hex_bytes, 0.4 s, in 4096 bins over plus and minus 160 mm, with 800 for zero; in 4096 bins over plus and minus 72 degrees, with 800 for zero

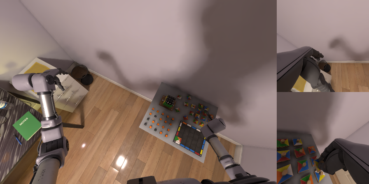R 587 879 78, 2 100 0, 98 -2 19, 4, tips 15 36 124, 21 54 126, 5 55 125, -11 40 59, -27 38 54. L -481 608 313, 0 100 0, 14 0 -99, 96, tips 15 12 123, 26 -105 124, 5 -106 125, -16 -106 122, -40 -102 103. Base. Camera 946, 0 93 36, 100 0 0

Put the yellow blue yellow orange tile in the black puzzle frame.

4DE4DC83B7F680181FFFF8008008008008008008008008007FF80D7D67FF8087F3800800800800800800000800800800800800800800800800800800800800800800800800800
